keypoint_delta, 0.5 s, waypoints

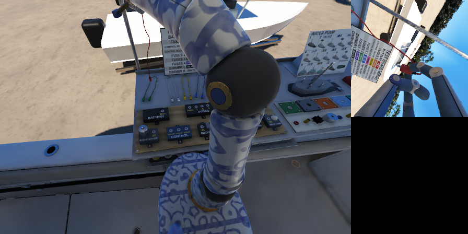R -130 144 642, -15 33 93, -4 -95 32, 19, tips 0 28 102, 12 2 144, -12 2 144. Base. Head -8 55. Camera 649, 0 82 58, 100 0 0

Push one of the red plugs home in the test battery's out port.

R509597472515595409510626437i479498489m521499489 B500500500 E500499
